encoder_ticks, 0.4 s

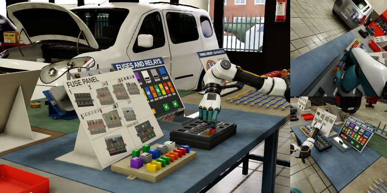R joints 32 28 77 67 -90 -61, 538 -310 55, 6 13 -99, 45 88 14, 2, tips 17 34 106, 18 59 107, 7 43 70, -10 40 63, -21 39 57. Torso joints 398. Base. Camera 1090 1041 457, -21 -96 -19, -98 21 1
2412,2368,2926,2808,1022,1349,2,17,34,106,18,59,107,7,43,70,-10,40,63,-21,39,57,398,0,0,2048

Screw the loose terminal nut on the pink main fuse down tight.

2219,2317,3194,2450,1258,1897,0,19,45,100,20,48,101,7,43,66,-10,40,59,-21,39,55,398,0,0,2048
